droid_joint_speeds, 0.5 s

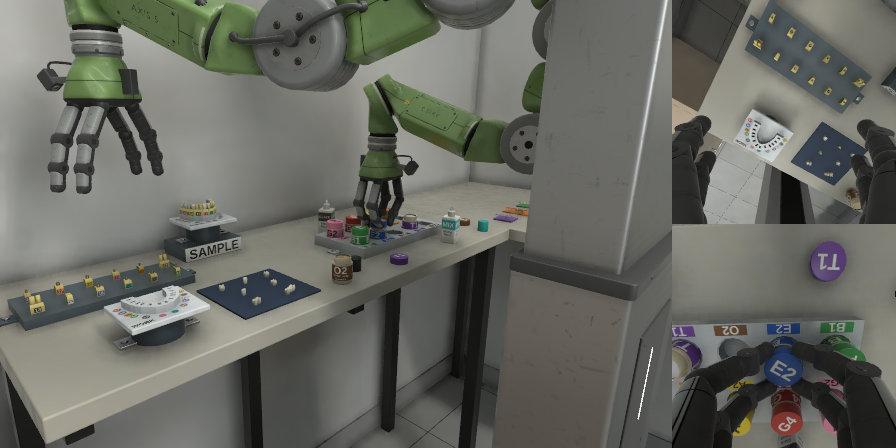R joints -7 -21 21 110 126 139 43, 360 -165 60, 2 0 -100, 0 100 0, 14, tips 19 -15 146, 18 15 145, -18 14 145, -18 -14 145. L joints 26 -34 90 59 115 154 -150, 403 352 207, -1 0 -100, 52 -85 0, 126, tips 18 74 147, 18 -74 147, -18 -74 147, -18 74 147. Torso joints 831. Base. Camera -251 579 304, 68 -69 -26, -71 -71 1

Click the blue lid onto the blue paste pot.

[0.01, 0.01, -0.02, -0.01, 0.02, -0.03, 0.02, 0.87, 0.001, -0.015, 0.005, 0.000, 0.023, 0.007, 0.000, 0.022, 0.008, 0.000, -0.023, 0.008, 0.00, 0.00, 0.00, 0.00, 0.00, 0.00, 0.00, 0.00, 0.000, 0.000, 0.000, 0.000, 0.000, 0.000, 0.000, 0.000, 0.000, 0.000, 0.000, 0.000, 0.000, 0.000, 0.000, 0.000]
